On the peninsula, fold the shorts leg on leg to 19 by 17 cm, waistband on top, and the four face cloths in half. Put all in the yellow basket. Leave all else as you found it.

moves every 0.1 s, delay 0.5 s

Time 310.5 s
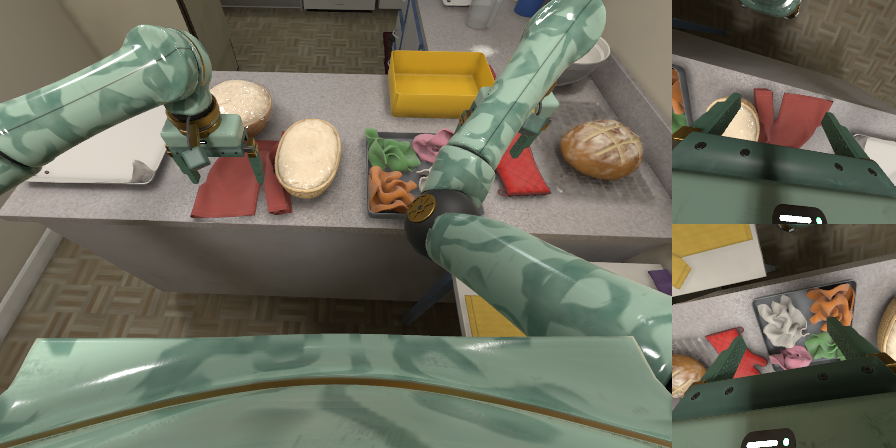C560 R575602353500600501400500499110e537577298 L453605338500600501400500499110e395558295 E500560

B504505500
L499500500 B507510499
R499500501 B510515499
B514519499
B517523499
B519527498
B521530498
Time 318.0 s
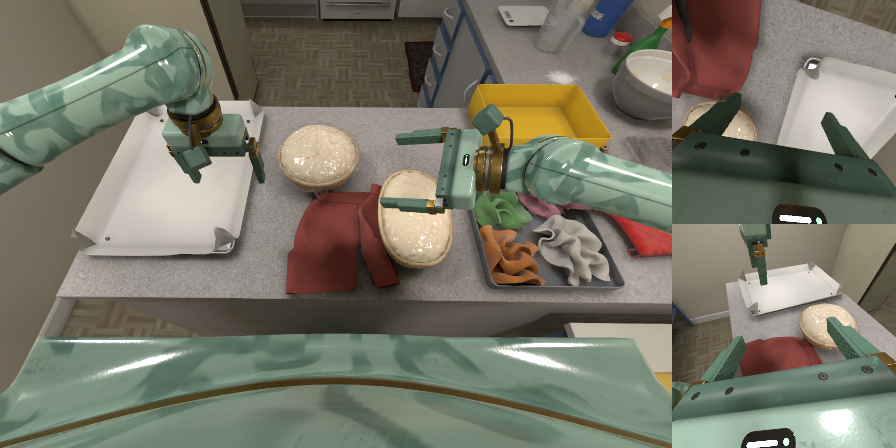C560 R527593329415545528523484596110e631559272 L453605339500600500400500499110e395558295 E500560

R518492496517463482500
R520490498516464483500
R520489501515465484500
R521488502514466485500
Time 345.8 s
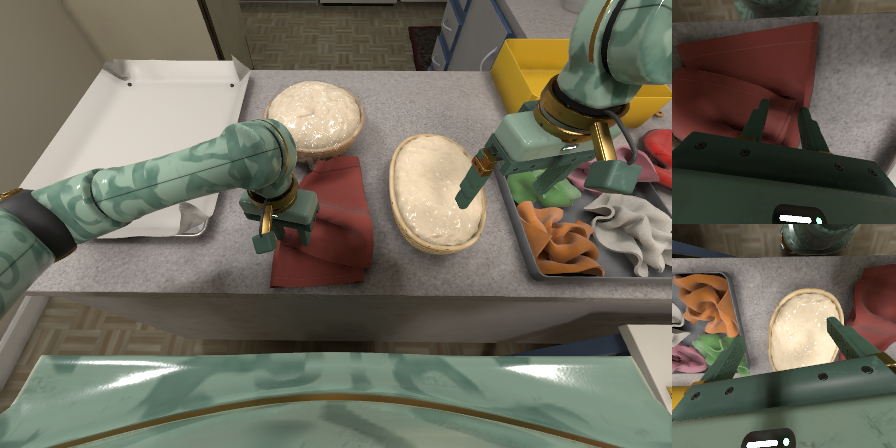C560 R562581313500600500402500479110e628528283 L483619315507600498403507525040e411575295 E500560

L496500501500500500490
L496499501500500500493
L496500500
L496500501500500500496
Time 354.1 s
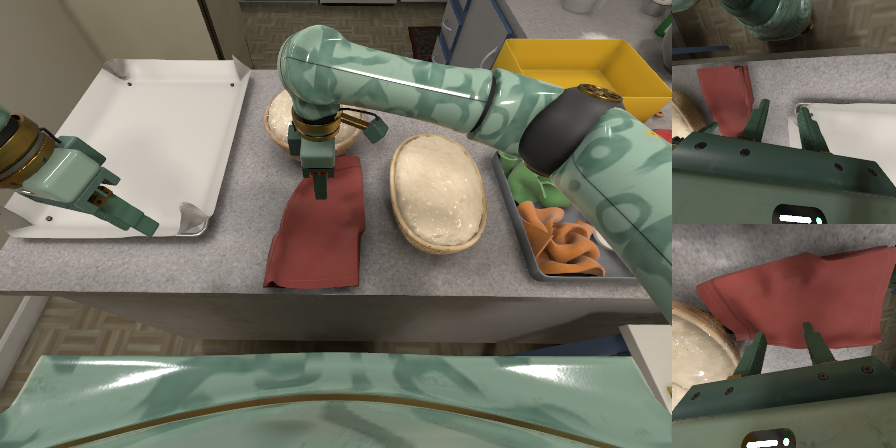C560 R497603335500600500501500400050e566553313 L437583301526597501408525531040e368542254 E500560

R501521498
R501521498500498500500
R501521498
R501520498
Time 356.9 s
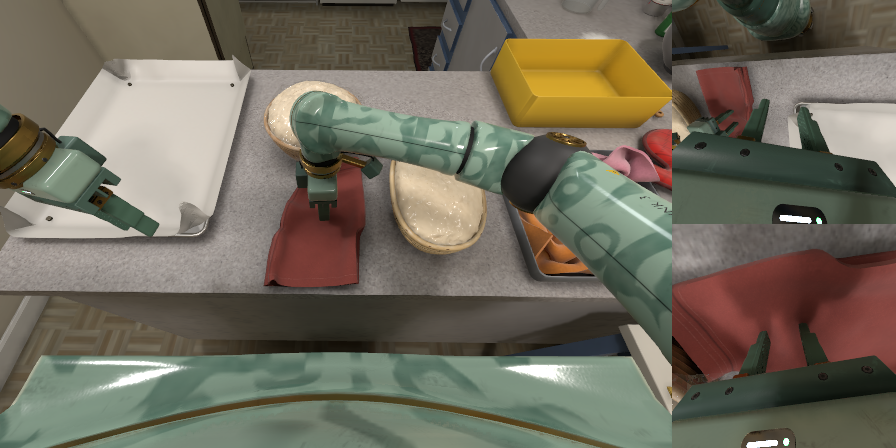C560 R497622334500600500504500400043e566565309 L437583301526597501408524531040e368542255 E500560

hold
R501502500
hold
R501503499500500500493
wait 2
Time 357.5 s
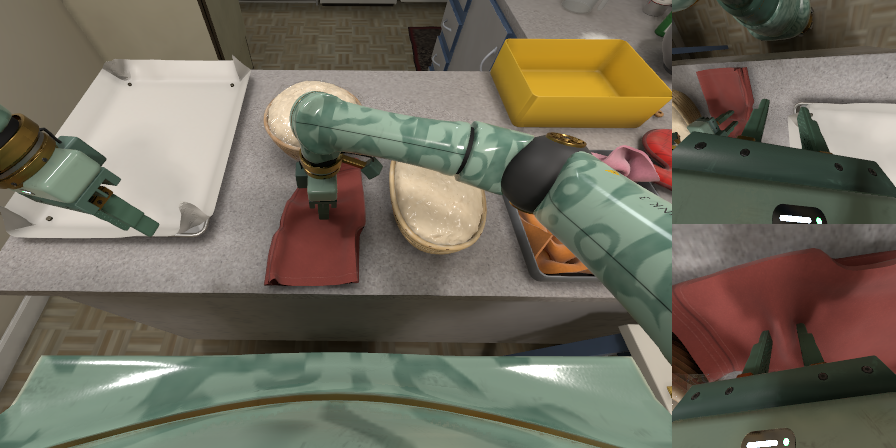C560 R497622334500600500504500400034e566565309 L437583301526597501408524531040e368542255 E500560

hold
R501502499500500500493
hold
hold
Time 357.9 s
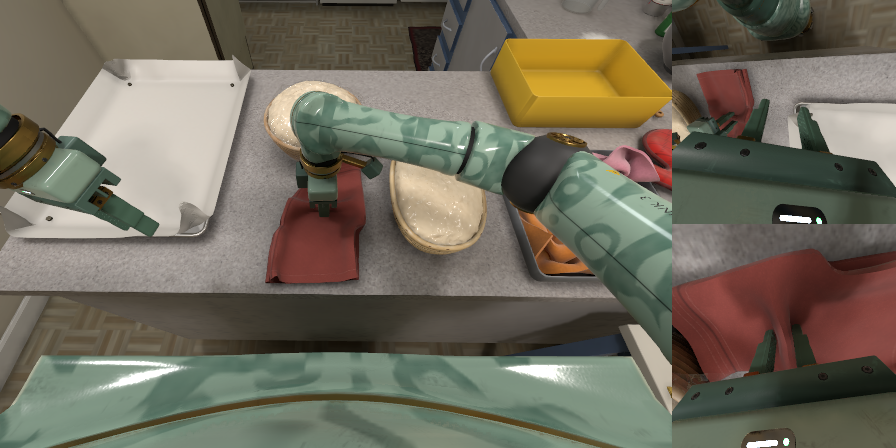C560 R498622334499600500504500400023e566565309 L437583301526597501408524531040e368542255 E500560

R500503499
R500503499499500499493
hold
hold
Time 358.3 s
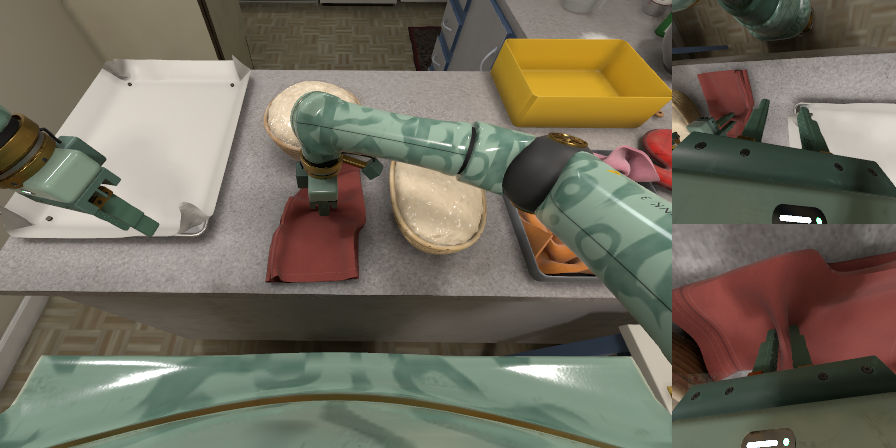C560 R498622334499600501504501400017e566565309 L437583301526597501408524531040e368542255 E500560

R501502500500500500500
R501502500500500500495
hold
R500503500
hold
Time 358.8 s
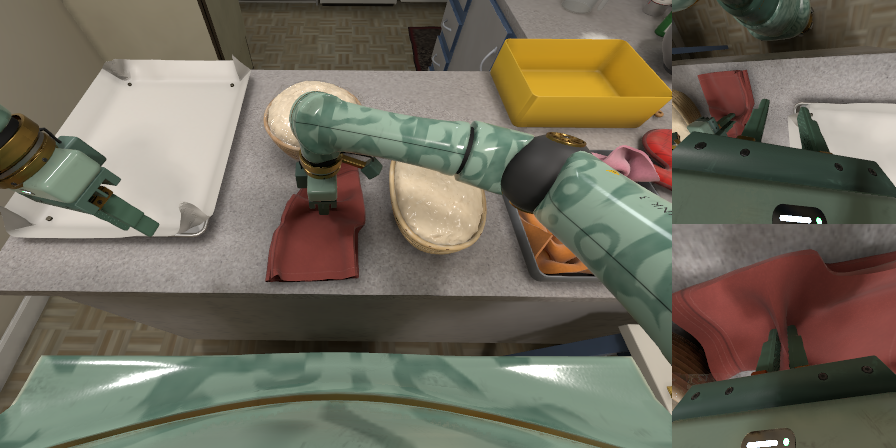C560 R497622334500600500504500400012e566565309 L437583301526597501408524531040e368542255 E500560

hold
hold
R500502499
hold
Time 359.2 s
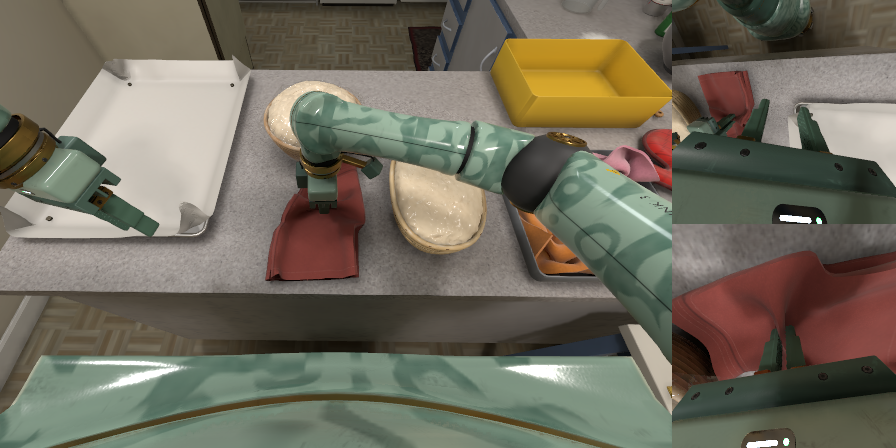C560 R498622334500600500504500400007e566565309 L437583301526597501408524531040e368542255 E500560

hold
hold
R500503500
hold
hold
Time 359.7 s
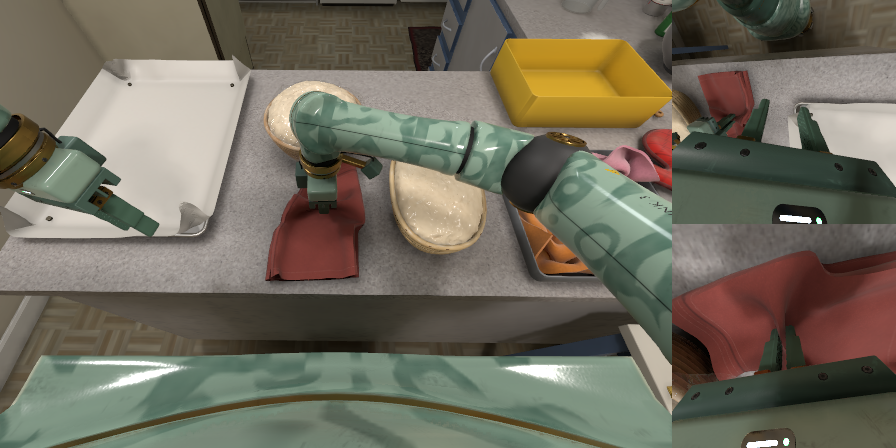C560 R498622334500600500504500400007e566565309 L437583301526597501408524531040e368542255 E500560

hold
R500502499
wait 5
R500503500
hold
hold
R501502500
hold
hold
R500503499
hold
hold
R500502500
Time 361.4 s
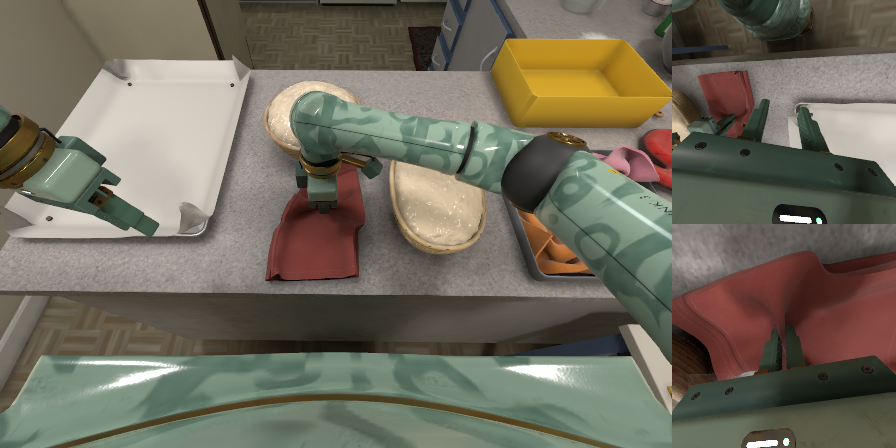C560 R498622334500600500504500400007e566565309 L437583301526597501408524531040e368542255 E500560

hold
hold
hold
hold
hold
R500503499
hold
hold
R500502500
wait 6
R501503499
hold
hold
R500502500
hold
hold
hold
hold
R500503499
hold
hold
R500502500
hold
hold
hold
R501493497
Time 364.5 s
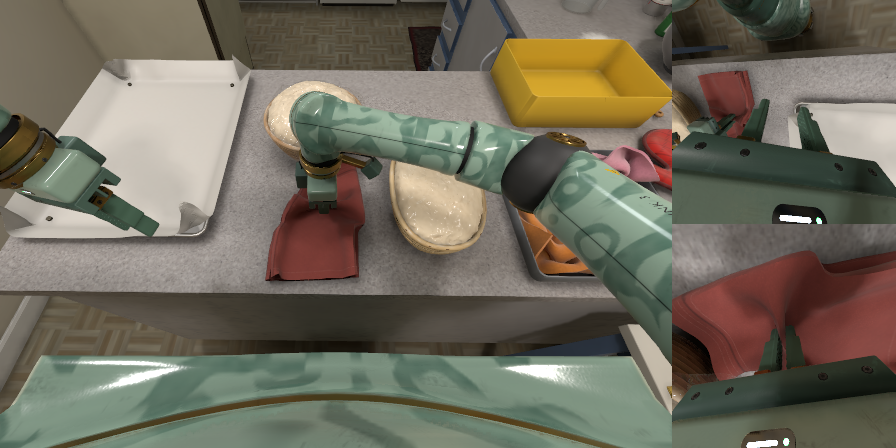C560 R497622334500600500504500400007e566565309 L437583301526597501408524531040e368542255 E500560

R501483494
R500477494
R500475495
R500473497
R500472499
R500471500
R499470501
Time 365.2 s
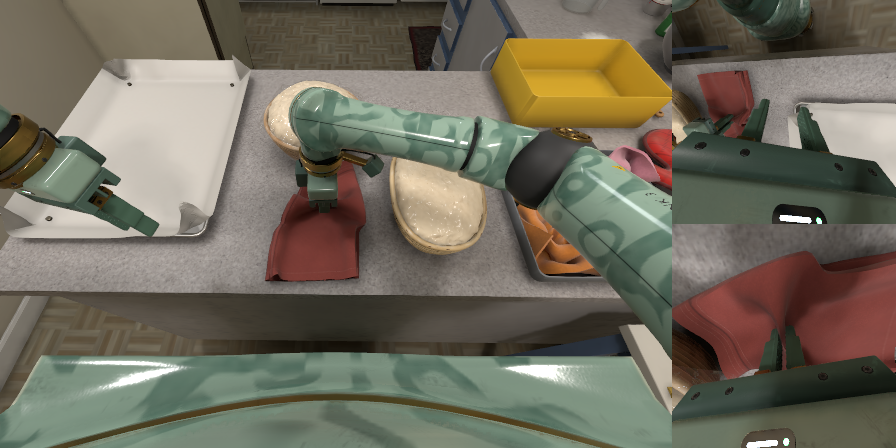C560 R498619333500600500504500400007e567563309 L437583301526597501408524531040e368542254 E500560

R499468502
R499467503
R499467505
R498469506
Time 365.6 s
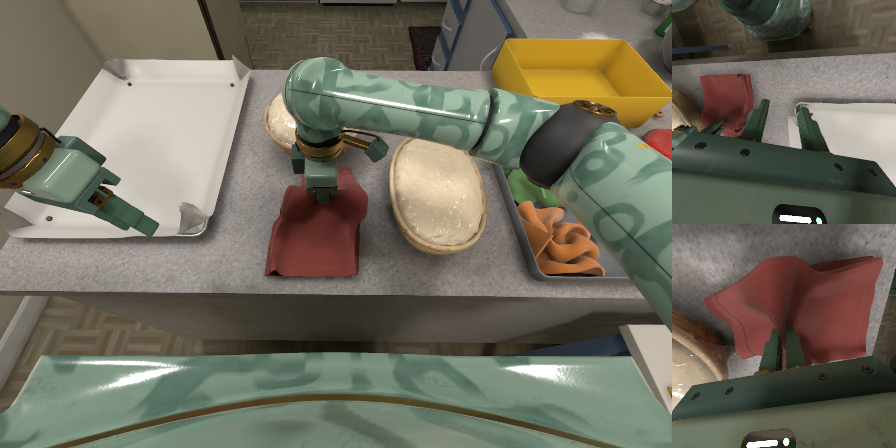C560 R498608332500600500504500400007e568556312 L437583301526597501408524531040e368542254 E500560

R498470507
R499471508
R499473511e493484501
R499476512e493488500
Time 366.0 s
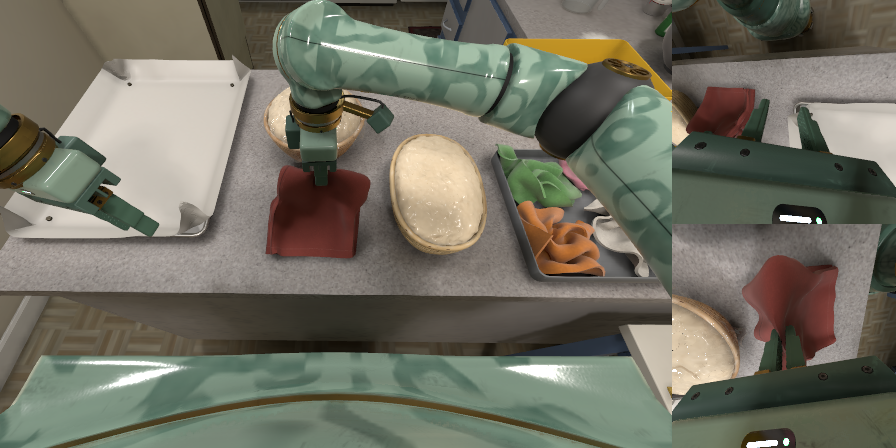C560 R497595332500600500504500400007e567546314 L437583301526597501408524531040e368542254 E500560

R499485508
hold
hold
hold
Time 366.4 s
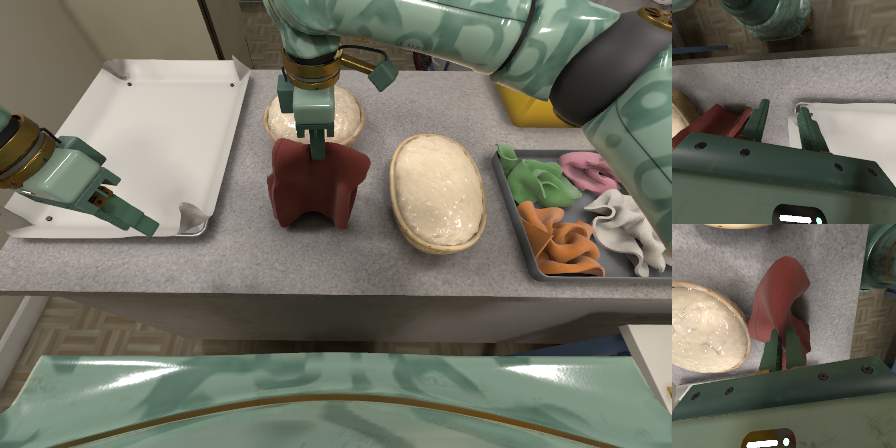C560 R497582336500600500504500400007e566537315 L437583301526597501408524531040e368542254 E500560

R501507501
R500515502
R500518502
R500516500
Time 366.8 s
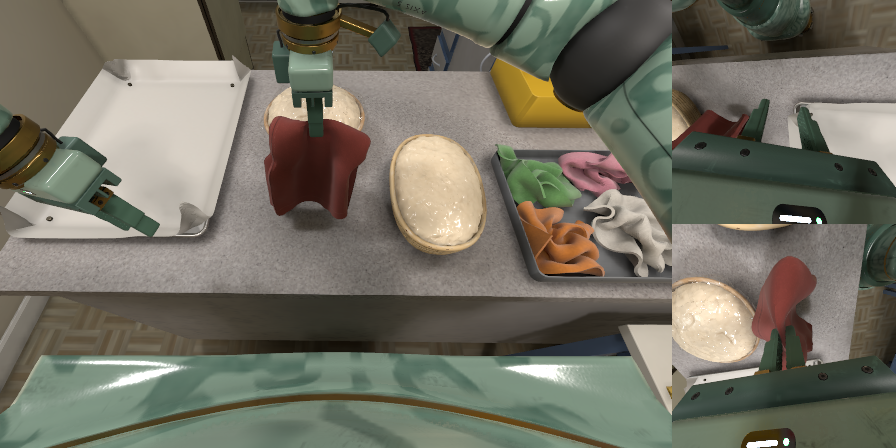C560 R496576339500600500504500400007e564533315 L437584301526597501408524531040e368542254 E500560

R500514496502500500500
R501512492504500500500
R501511487505500501500
R501510483505500501500
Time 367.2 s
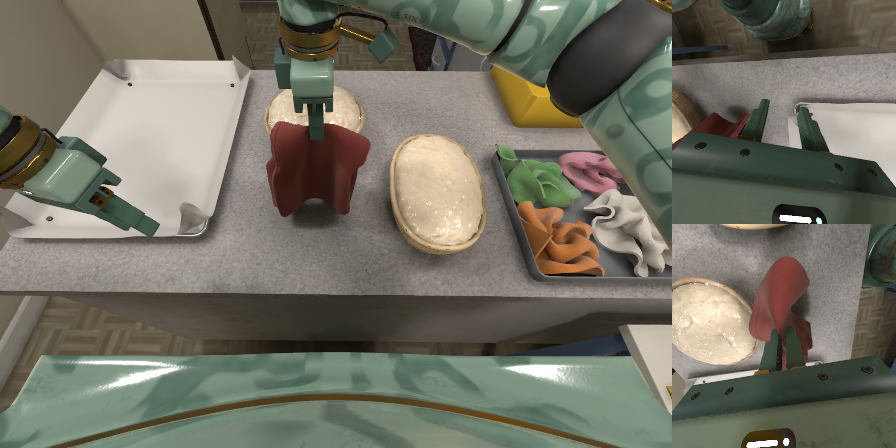C560 R496579340500600500504500400007e564536315 L437584301526597501408524531040e368542255 E500560

R501510482504500500500
R500511481504500500500
R500512481504500500500
R501513482503500500500
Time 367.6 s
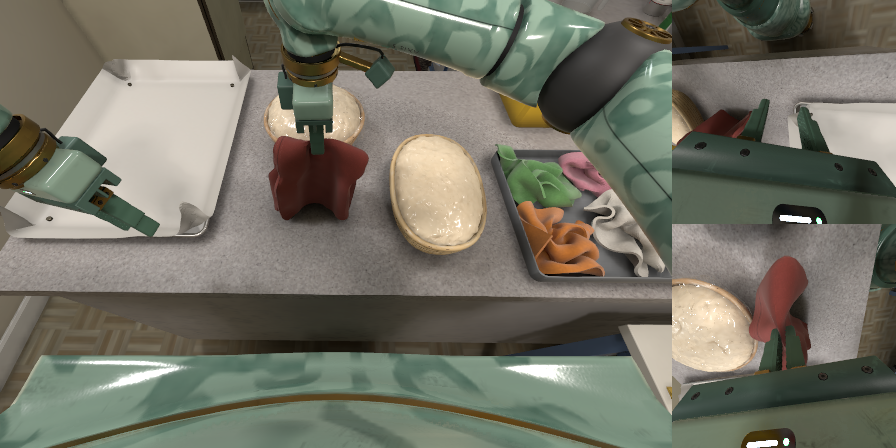C560 R496585338500600503504503400007e565540315 L437584301526597501408524531040e368542254 E500560

R501513483503500500500
R501513483503500500500
R500514482503500500500e501512498
R500514483503500500500
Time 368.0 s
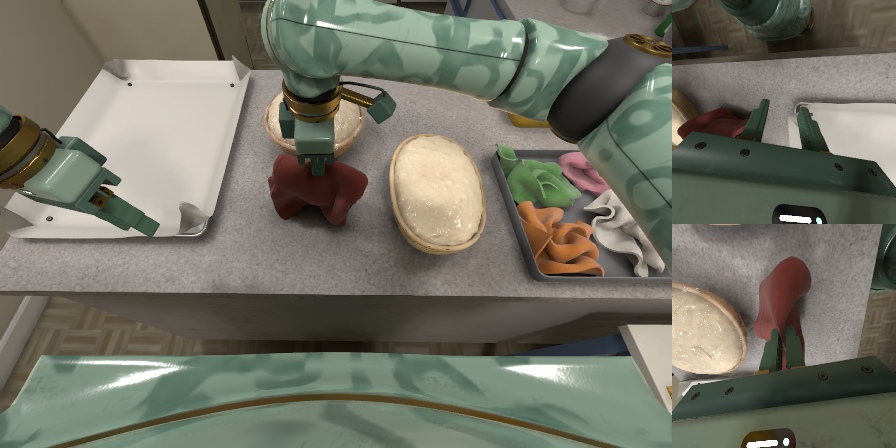C560 R496590331499600510504510401007e568543315 L437584301526597501408524531040e368542254 E500560

R500515484504500500500
R501515485504500500500
R501516485503500500500
R500516485503500500500
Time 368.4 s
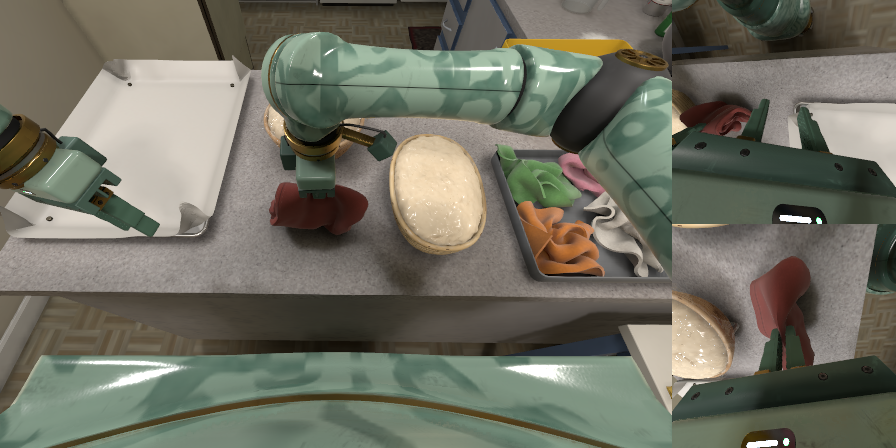C560 R497596324499599515504515401007e569546314 L437584301526597501408524531040e368542254 E500560

R500516486504500500500
R500516487504500501500
R501517488503500501500
R501517488503500500500
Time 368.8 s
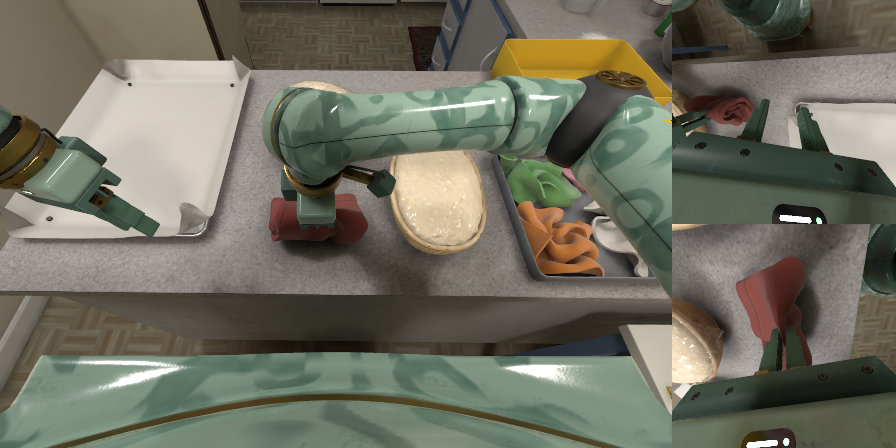C560 R497602317499598520504520402007e569550313 L437584301526597501408524531040e368542254 E500560

R500518488503500500500
R500517490504500500500
R501511493e499511496
hold
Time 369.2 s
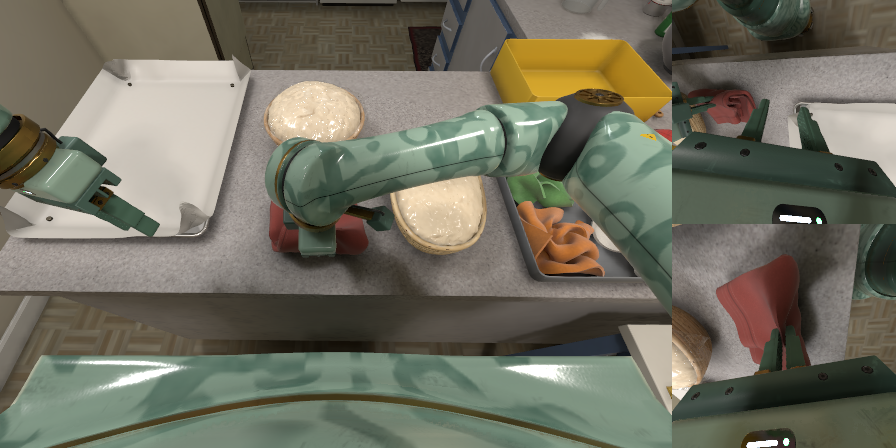C560 R497610312499597525504525403007e569555312 L437584301526597501408524531040e368542254 E500560

hold
hold
R500503499
R500506498500500500511
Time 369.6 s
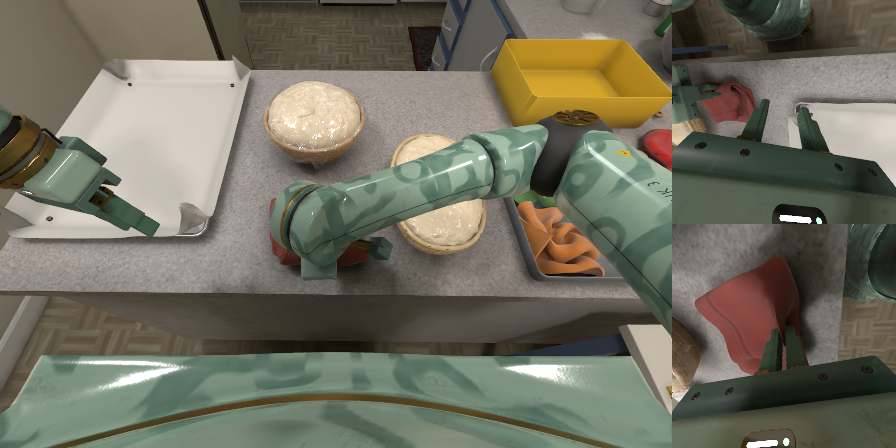C560 R497617307499595530503530405007e567560311 L437584301526597501408524531040e368542255 E500560

hold
R500501498500500500522
R500499498
R500497497500500500503
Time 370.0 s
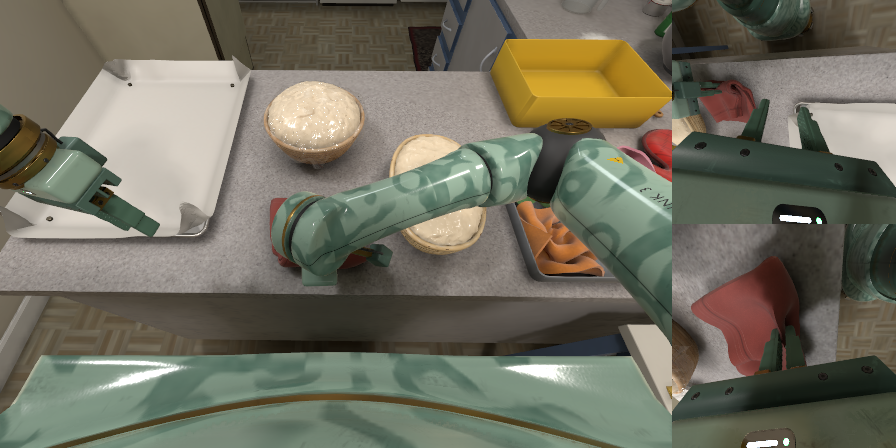C560 R497618306499595531504531405007e567561310 L437584301526597501408524531040e368542254 E500560

R501487495
R502477492
R503469491
R505466492500501500503
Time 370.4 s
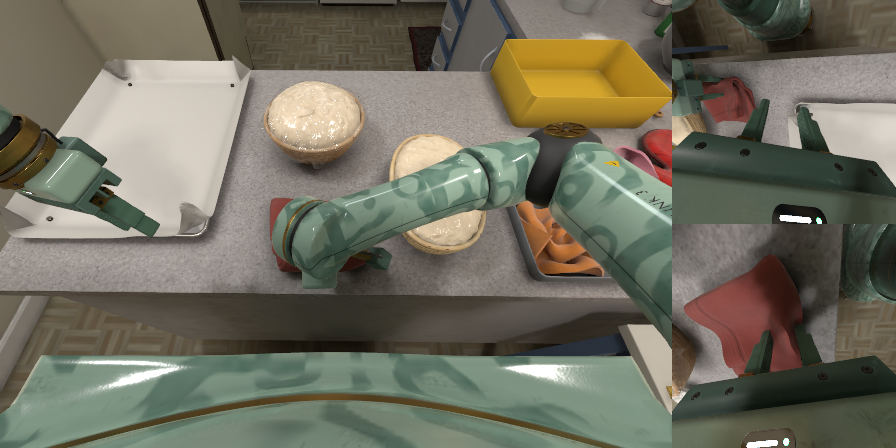C560 R497620306499595531503531405034e567563310 L437584301526597501408524531040e368542255 E500560

R508469495498506501500
R511475498497511502500e508478504
R515478500496513503500
R520480500496514503500
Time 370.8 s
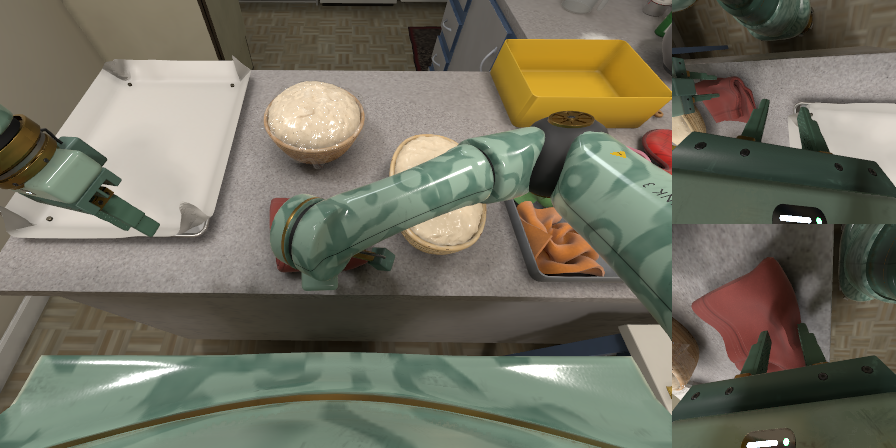C560 R498615304499595531503531405037e566558311 L437584301526597501408524531040e368542254 E500560

R525482500496514503500
R530483501496514503503
R535485501495514503500
R538487502495514503500e544491488
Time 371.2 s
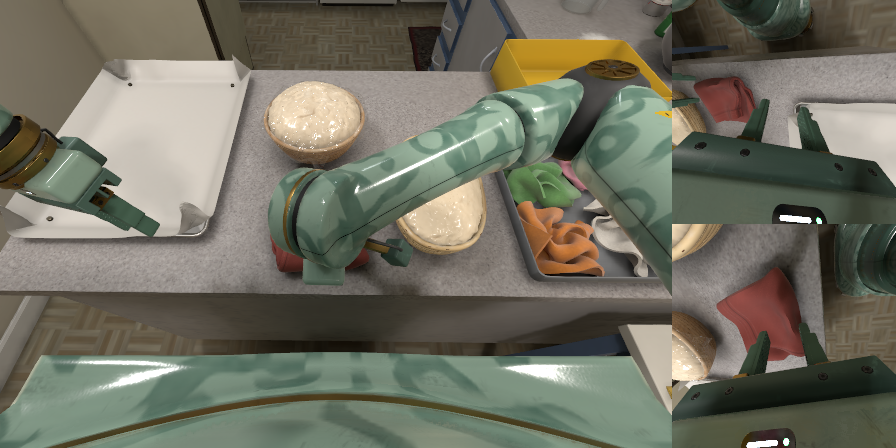C560 R501602301499596529495529404040e568547314 L437584301526597501408524531040e368542255 E500560

R542490502496514503500e549496483
R542493502497513502500e548498480
R528496501498508501500
hold
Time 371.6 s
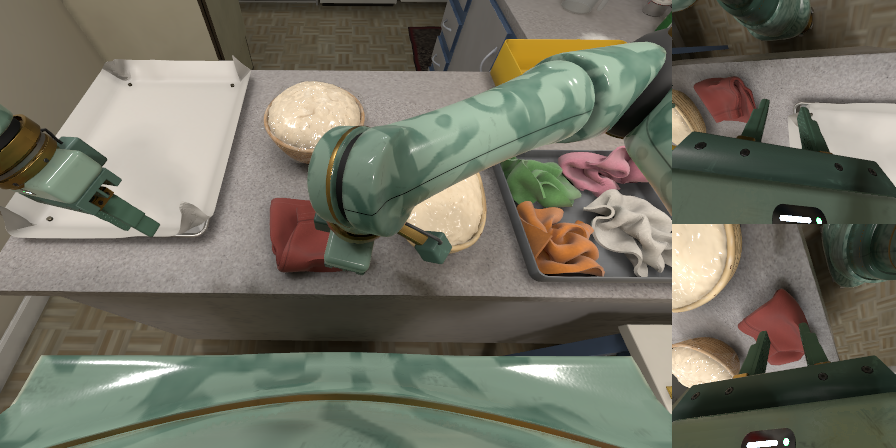C560 R511594302499597524475523406043e579539314 L437584301526597501408524531040e368542254 E500560

hold
R499500501
R498500500
R485505498500495499500
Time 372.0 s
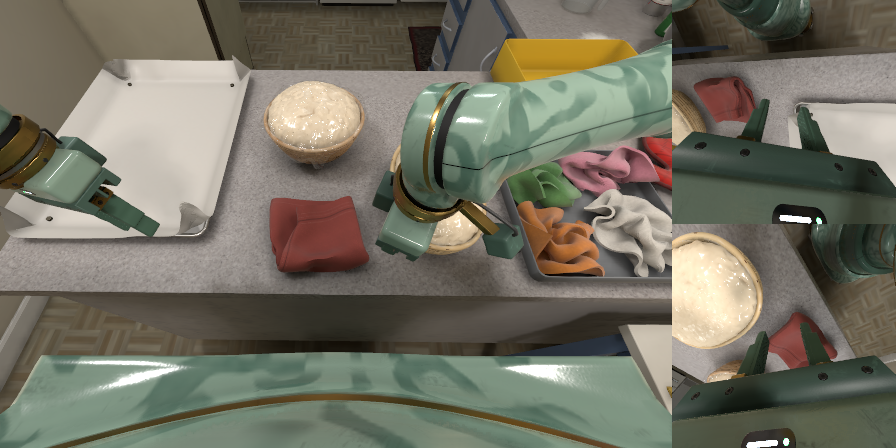C560 R528590302499598518455516412043e599536307 L437584301526597501408524531040e368542254 E500560

R469510496500490498500
R462513495500487498500
R464514494500487498500
R469516494500487498500e464520508
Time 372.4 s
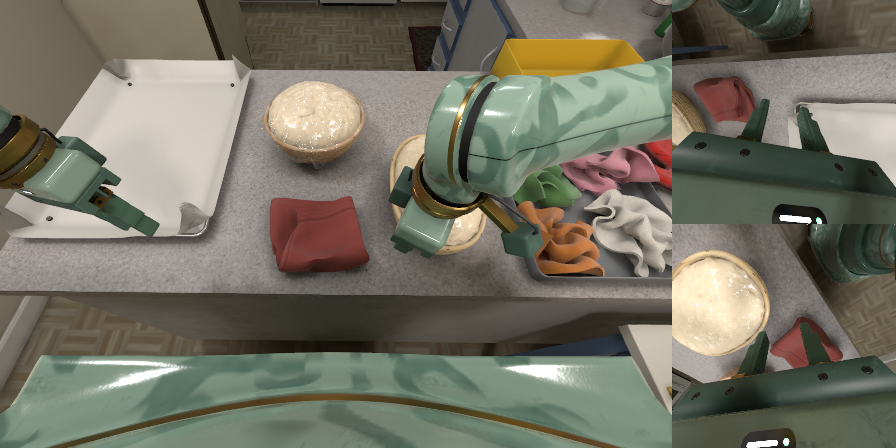C560 R530589303499598518453515413043e602536306 L437584301526597501408524531040e368542254 E500560

R472517495500487499500e468522504
R474518496500487499500e474521502
R477518497501487498500e477519501
R480520498502488498500
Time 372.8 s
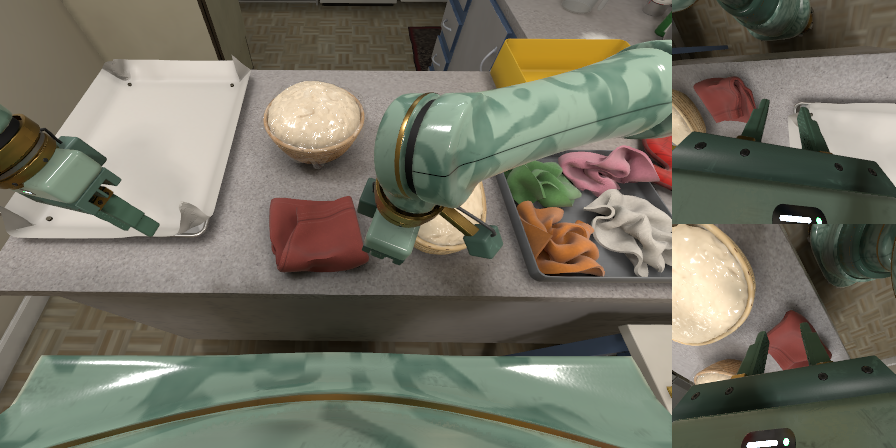C560 R520593302500598517464516408043e590538311 L437584301526597501408524531040e368542254 E500560

R484521498504490499500
R487523499505491499500
R489522499505492499500
R493514499503495500500
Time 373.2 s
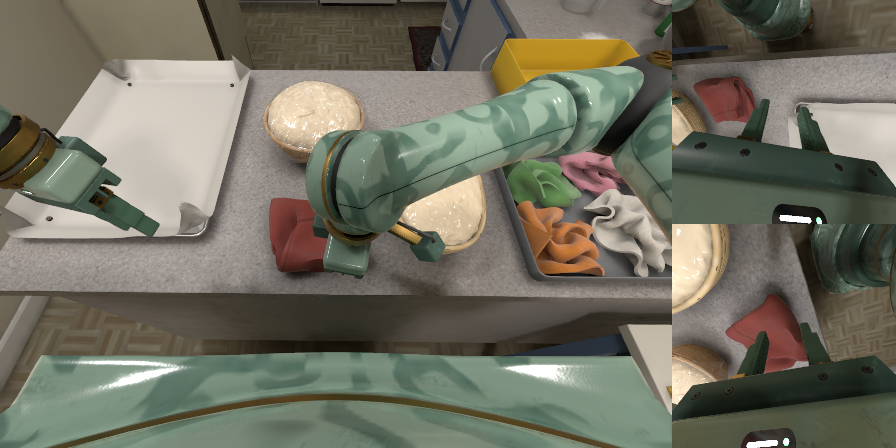C560 R507600300500599517483517403043e576546313 L437584301526597501408524531040e368542255 E500560

R498505499501498500500
hold
hold
R500506500
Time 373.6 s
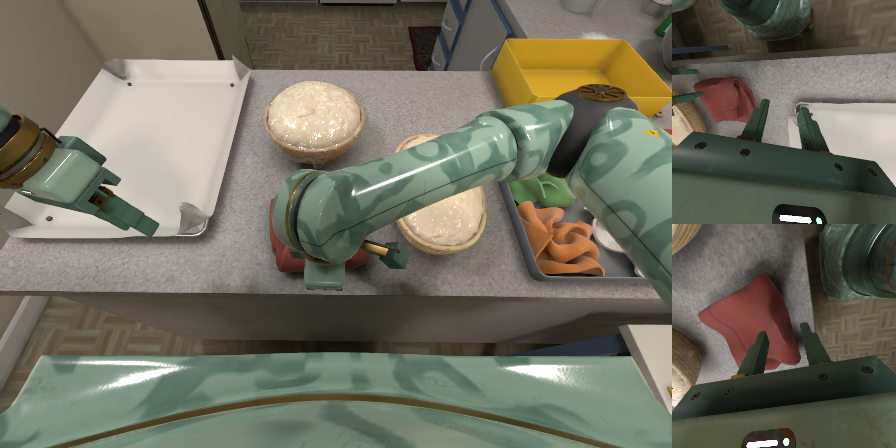C560 R500609299500598521499521402043e568554313 L437583301526597501408524531040e368542255 E500560

R500514500
R500516501e503517494
R501514501
R500511500
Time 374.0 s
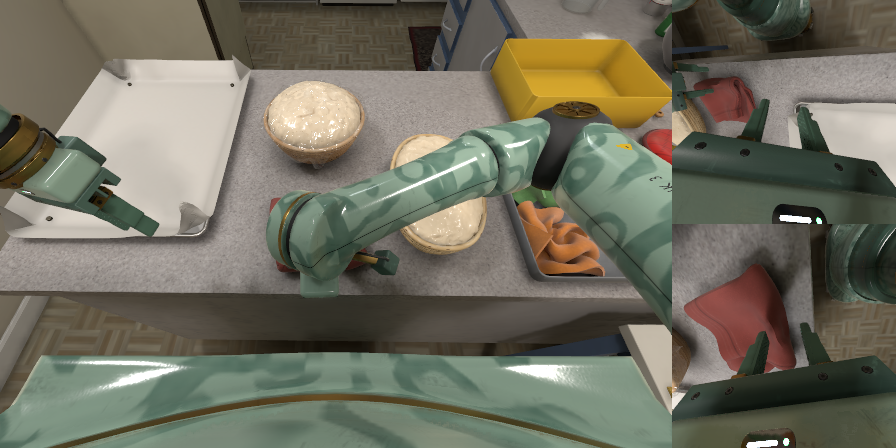C560 R498613299499597524504524403043e566557312 L437583301526597501408524531040e368542254 E500560

R500508500501500500492
R500504501
R500501502501500501487
R500500502501500501500
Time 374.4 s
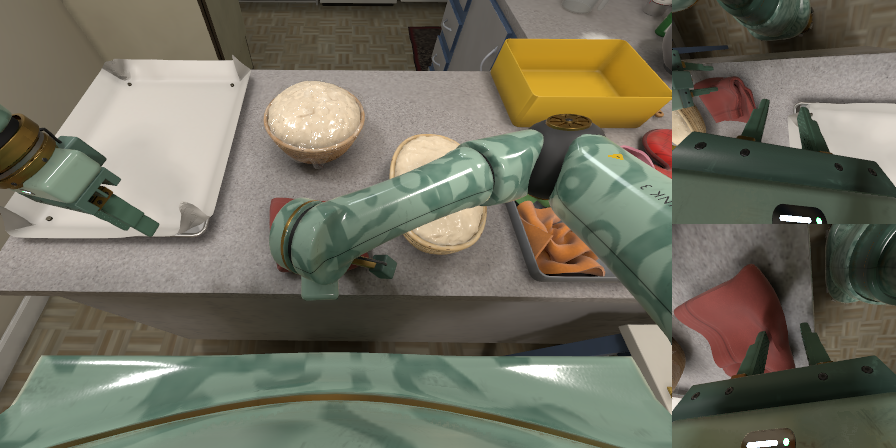C560 R498618299499597524503524403043e567561310 L437583301526597501408524531040e368542254 E500560

R500500502501500500493
R500500503501500500500
R500500504501500500490
R500500504501500500490
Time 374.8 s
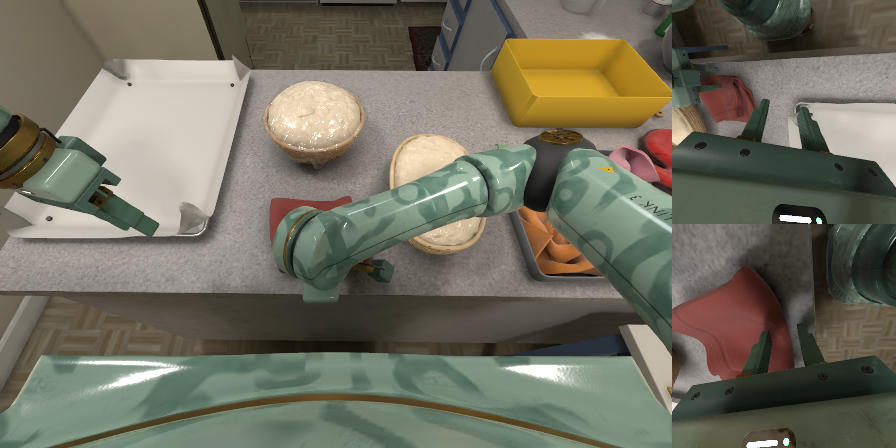C560 R498621300499597524504524403035e567564309 L437583301526597501408524531040e368542254 E500560

R500500504502500500495
R500500504
R500501503501500500500
R501501503501500500500
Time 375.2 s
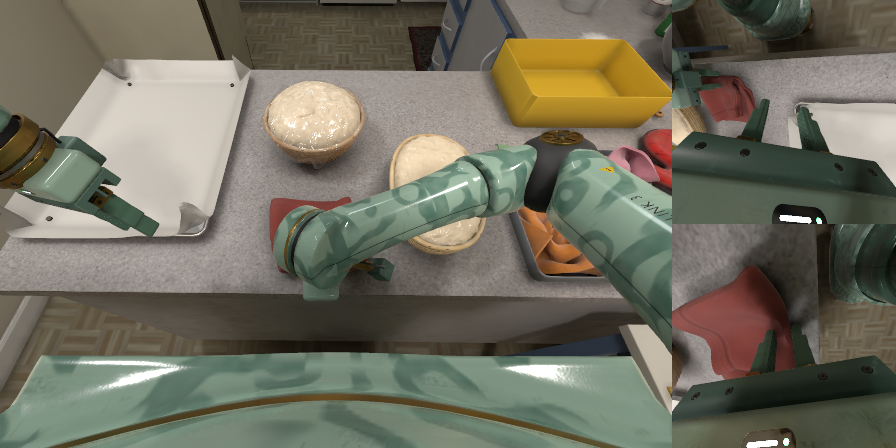C560 R498621301499597526503526403022e567565309 L437583301526597501408524531040e368542255 E500560

R501501502
R500501502501500500500
R500501501
hold
